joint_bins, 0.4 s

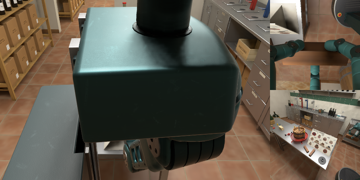R joints -101 28 111 -26 -104 -147, 31 452 381, -5 4 -100, -57 -82 -1, 45, tips 0 -30 151, 25 14 151, -28 16 152. Torso joints 829. Base. Camera -36 -249 982, 11 82 -57, 99 -12 2

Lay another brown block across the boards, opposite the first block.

127 128 128 127 127 128 52 128 128 128 128 128 128 128 128 128 128 104 128 120
